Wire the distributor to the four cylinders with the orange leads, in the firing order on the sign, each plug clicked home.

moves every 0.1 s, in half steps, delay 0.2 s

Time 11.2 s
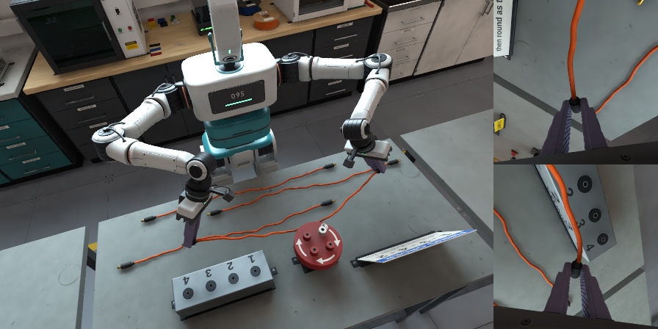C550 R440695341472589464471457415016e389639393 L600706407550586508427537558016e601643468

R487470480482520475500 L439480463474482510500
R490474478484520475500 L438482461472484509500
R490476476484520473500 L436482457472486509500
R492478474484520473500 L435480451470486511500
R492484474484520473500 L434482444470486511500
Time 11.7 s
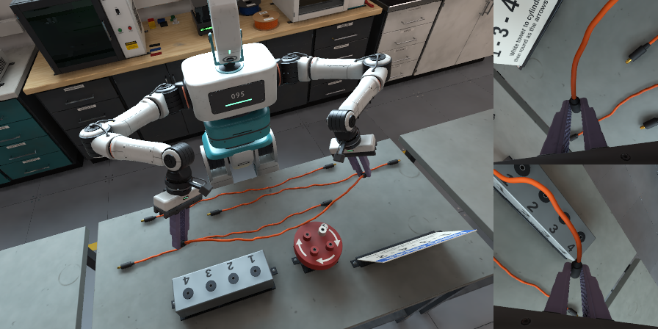C550 R436687335485588455444455431016e379639398 L583700398543590494416543534016e598641463

R494488473482520473500 L433484438469488513500
R497494469483518471500 L432484432469490513500e477492468
R499500467485518471500 L431482427469490515500
R502504466487518471500 L428482421469492517500
R504512464487516471500 L429488415468492519500
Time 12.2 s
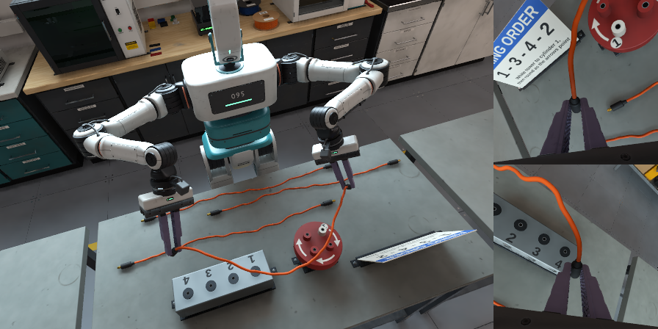C550 R434683328498582443421464450016e371642402 L565695382535590473409539511016e593639455

R506520463487516471500 L430490409468494521500
R510530463489514472500 L431492407468496521500
R513540462489514472500 L435496406470498523500
R515550462491512472500 L439502404472498524500
R515554470494510477500 L451510417474498522500
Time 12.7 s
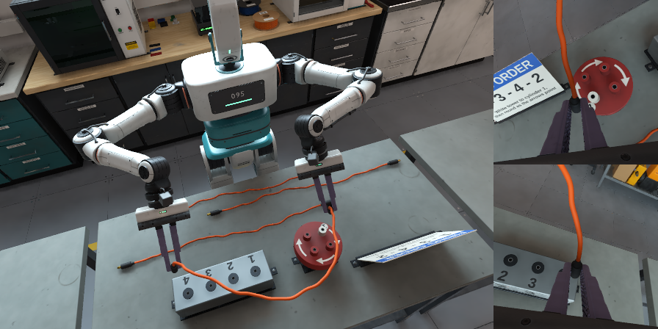C550 R436687318510574433407483467016e367649404 L545692358522584450403522494016e584641444

R512554478495508483500 L462516435479500519500e490524488
R509546485496504489500 L478516460485502514500
R505534493499502496500 L492516478492502509500
R502522498 L497512491495500505500
R502512500 L500508498
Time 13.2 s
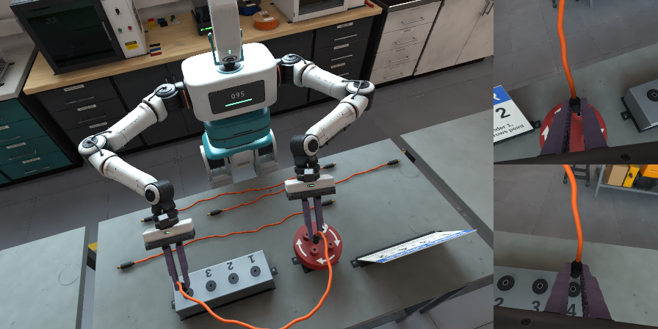C550 R439702310517567427403500477016e367657403 L533695338507575434400501491016e579649438

hold
hold
hold
hold
hold
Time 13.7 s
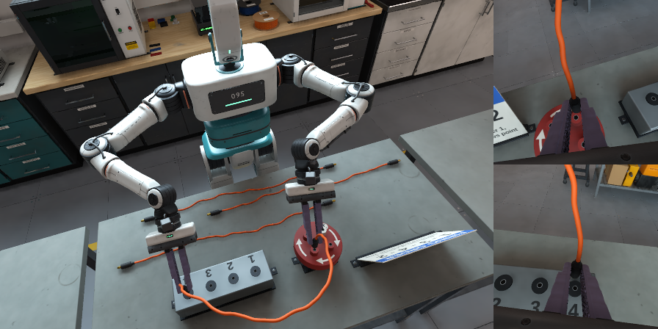C550 R440704310517567428403500477016e368658403 L532696337506574433400499491016e579650438

R493510505500500498500 L504508503
R488518510 L507516505
R490522510 L505520507
R495520507 L503520505
R497518504 L502518502
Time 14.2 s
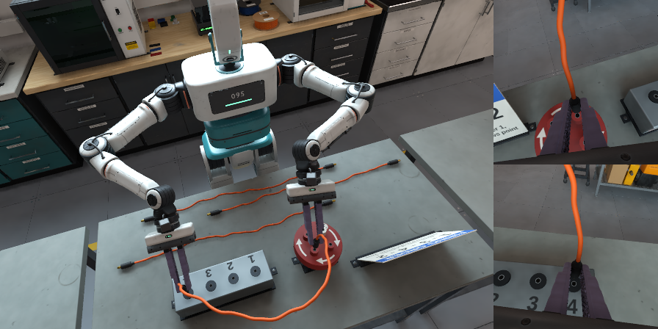C550 R438707311518567428403501477016e366659404 L533698338506574433400500490016e580651439

R498516502 L500514500
R498512500 L500512500
R500510500 L500512500
R500514500 L500514500
R500520502502500500500 L500518500502500500500
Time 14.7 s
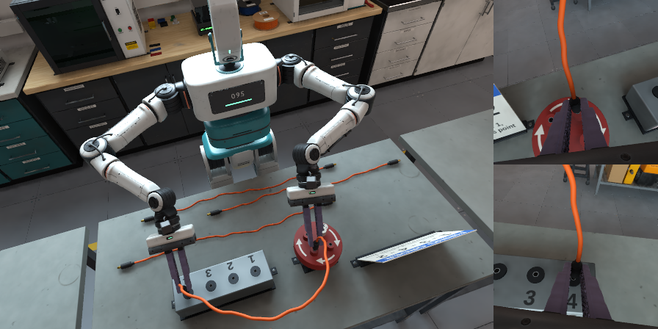C550 R437711312518567428403501477016e365661405 L534703338506574433400500490016e581653439

R498526502506500501500 L502524502504500499500
R498534502508500503500 L502532502508500499500
R496548501510502504500 L502546502512500500500
R493556503511502504500 L504554503512500500500
R493568505515502505500 L503564505514498498500
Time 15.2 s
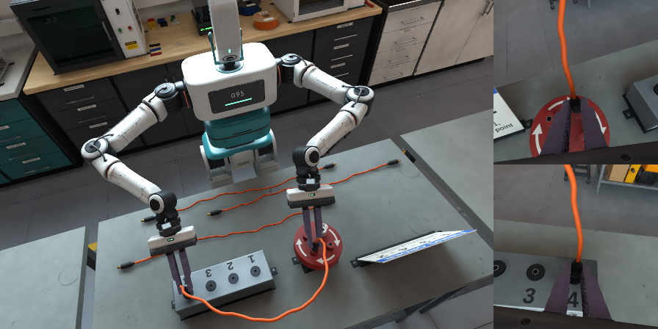C550 R437714312518567428403501477016e366662405 L534705338506574433400500491016e581654439

R491578507517502505500 L503574505518498499500
R491578505519500507500 L504578503
R491578503 L504572503520500501500
R491578505 L503574505
R491576507517502505500 L503570507516500499500
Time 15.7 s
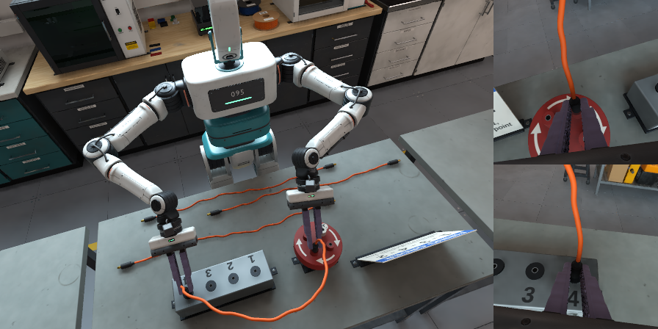C550 R437715312518567428403500477016e367663404 L534707338506574433400500491016e580656438

R493560505515502505500 L503556505514500500500
R495540503513502504500e505492495 L504538503514500500500
R498522502508500501500 L502520500508500499500
R498506500502500500500 L502506500502500498500
R500498498 L502498500e498488500
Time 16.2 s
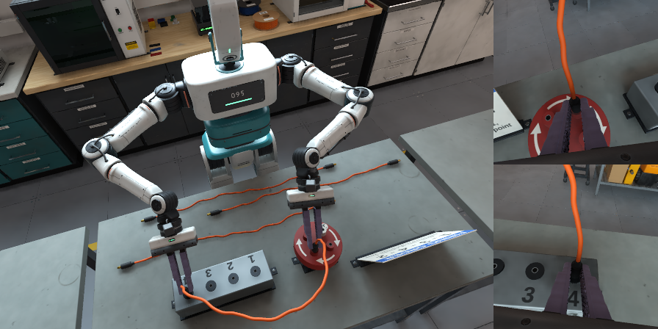C550 R437715312518566427403500477016e366662405 L534707338506573432400499491016e581656439

R500494498500500498500 L502494498500500500500e500486500
R500492498 L502492498
hold
hold
R500496500498500500514 L502496500500500500514
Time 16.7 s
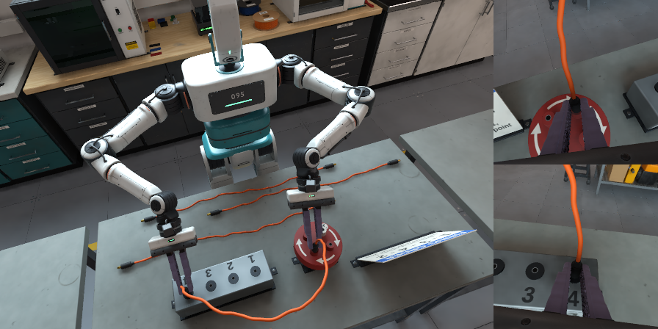C550 R437715312518567428403501477016e365662405 L534707338505574432400499491016e581655439

R500500500500500500500 L502500500
hold
hold
hold
hold
R497502504 L497500504
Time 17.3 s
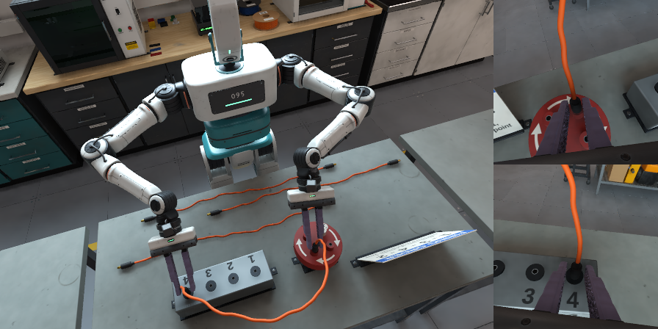C550 R437714312518567428403501477030e365661405 L534706338505573432400499491030e581654439

R497496508 L499496508
R495486517 L499484516
R495476528 L498474526
R492468537499496506500 L496462538500502498500
R491466541498492514500 L496456546501504494500
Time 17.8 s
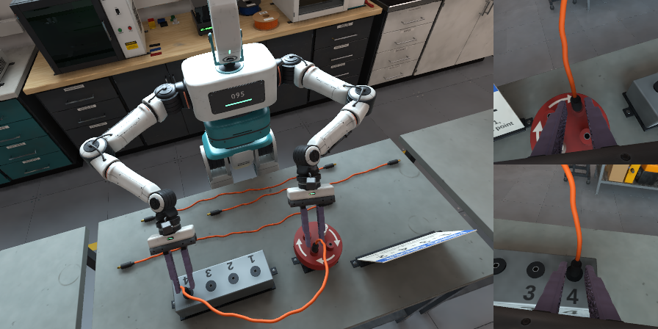C550 R437713314518567428403501477030e364661406 L534705340505573432400499491030e582654440

R492478535497488528500 L498464550501516482500
R495496528497482540500 L499478553500528465500
R499508520500478547500 L502492549501532458500
R495514519502480549514 L502500547506532454514
R491514519504482547500 L504504545508530453500
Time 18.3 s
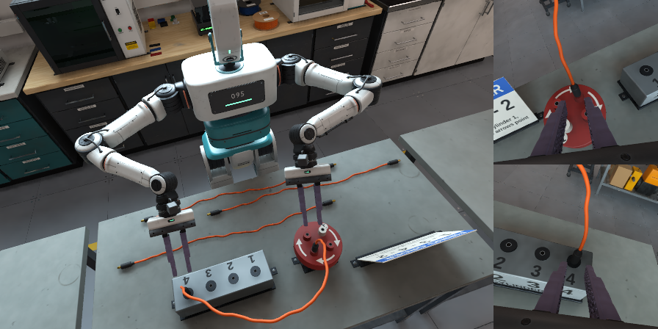C550 R435707323512568428407481468030e361658408 L533695353508572431401514503030e587648445

R487514518506484548500e526484478 L506508546510528453500e492472499
R481514517508484548500 L508514546512524451500e487468494
R475516518512486549500 L513516545516520452500
R468518519514486549500 L515520543521518451500
R464516520518486550500 L515524543524514451500
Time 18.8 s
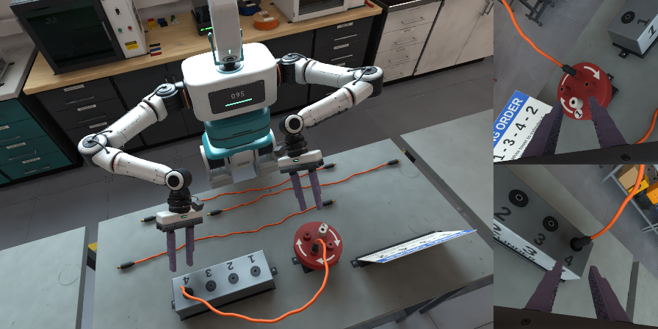C550 R431711329489572432435443450044e370654402 L535697367523571433425557534044e585639446

R458514521522488550500 L517526543528510454500
R450512522524488549500 L521528542534508457500
R444512521529488545500 L522530540537506460500
R437512522531488544500 L522532540541504464500
R434512521534486540500 L524534539546504469500
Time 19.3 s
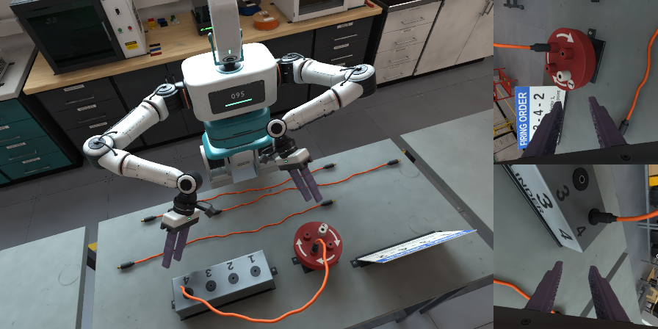C550 R421714334465573442470432433044e375652398 L539703378545571446456570556044e577635440

R430510521536486539500 L525536535549502474500e455490476
R428512520539486535500 L523538532552500478500e453486478
R424514520539484531500e488490508 L524538528554500483500e463506478
R422514517540482527500 L524542526555502489500
R422518515540482525500 L524542524554502495500
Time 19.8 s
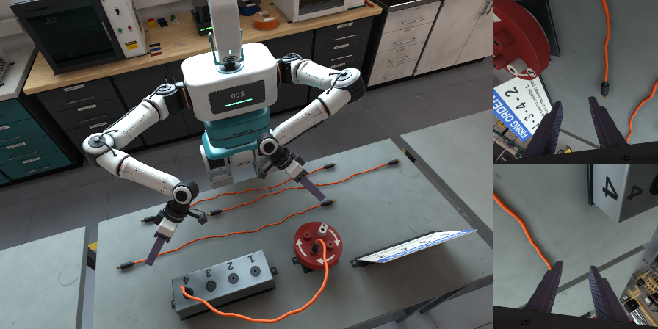C550 R400718340442572462506457410044e374649399 L547713389566573480477544587044e564634431

R431524511537482520500 L523540518547504498500
R442526506534484516500 L520536514538504500500
R457526503525488510500 L515528509526502502500
R473522502515492507500 L511520504514500502500
R486516502510494504500 L506514503504500501500
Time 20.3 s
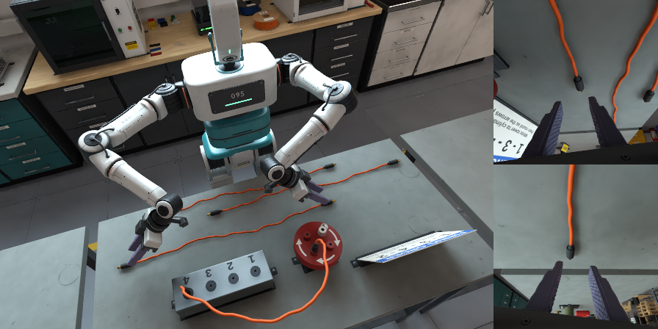C550 R382723343434571475526490404044e370650402 L552723394568572509481506598044e561642428

R494510499 L502508500
R496504499502498500500
hold
hold
hold
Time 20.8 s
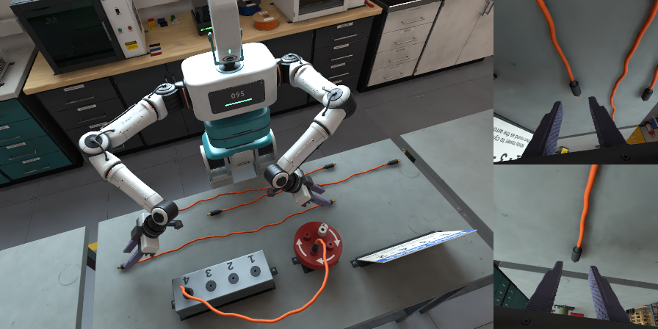C550 R378727344433571478531500405044e370651402 L554727394568572513481500598044e561644427

R496512497 L506514503
R491526494 L511528504500502500500
R485534493 L513536504
R485534493 L513536504
R487528496 L511530504
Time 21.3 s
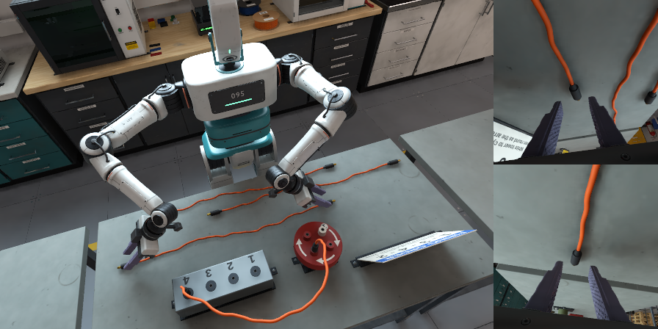C550 R376732343433571478531500405044e370653402 L556732395568572513482500598044e562647428

R490522496 L510522502
R494514497 L506514501
R496510499 L504510501
hold
hold
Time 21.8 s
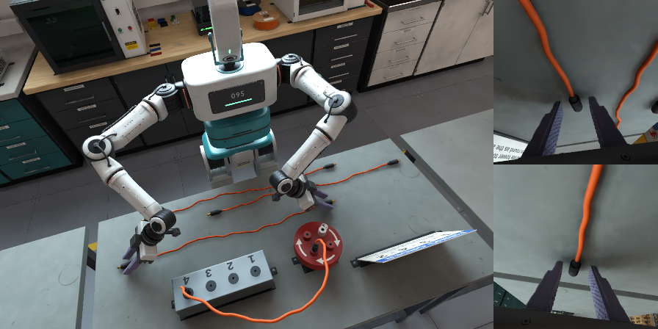C550 R374737342433570478531500405044e370655401 L558737396568572513482500598044e562650428

R500500500500500502460 L500500500500500500460
R500500500500500502460 L500500500500500500460
R500500500500500500460 L500500500500500500460
hold
hold
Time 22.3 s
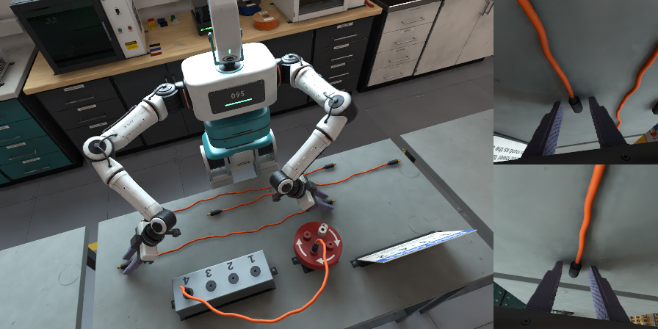C550 R374738342432570478531500405044e370655401 L558738396568572513482500598044e563650428

R500500498500500500477 L500500500500500500477
hold
R500500500
hold
hold
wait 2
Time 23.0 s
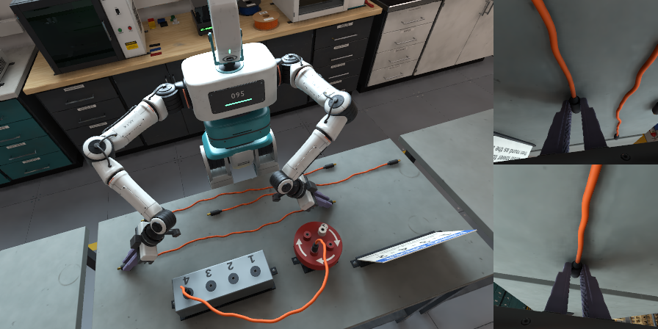C550 R374737342432570478531500405016e370655401 L558738396568572513482500598016e563650428

R502482500498504498500 L502480502496496499500
R506466503495510495500 L503462505492488501500
R511458506489516492500 L508454512488478502500
R516458511486522489500 L511454518484472501500
R522458512484524487500 L515454521480470501500
R526460513482524487500 L516458523479470503500
